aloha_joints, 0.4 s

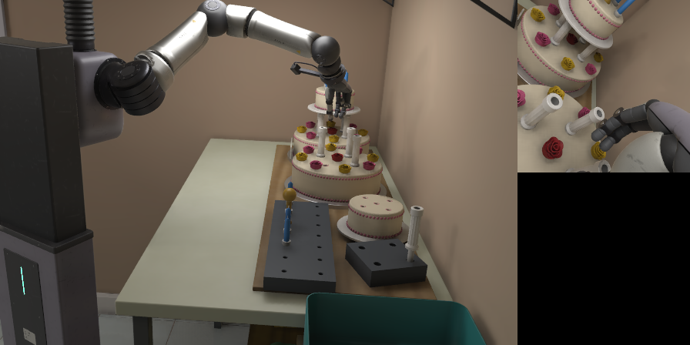R joints 124 1 -70 88 92 -68 -86, 489 -461 236, 0 0 -100, 100 -7 0, 31, tips 12 18 104, 20 61 105, 5 61 105, -8 34 55. Torso joints 773. Base. Camera -799 -1044 547, 80 51 -32, 54 -84 3
[2.168, 0.019, -1.224, 1.532, 1.608, -1.182, -1.507, 0.38, 0.012, 0.018, 0.104, 0.020, 0.061, 0.105, 0.005, 0.061, 0.105, -0.008, 0.034, 0.055, 0.773, 0.000, 0.000, 0.000]

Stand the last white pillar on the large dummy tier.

[2.187, 0.174, -1.354, 1.578, 1.607, -1.123, -1.434, 0.38, 0.012, 0.018, 0.104, 0.020, 0.060, 0.106, 0.005, 0.061, 0.105, -0.008, 0.034, 0.055, 0.774, 0.000, 0.000, 0.000]
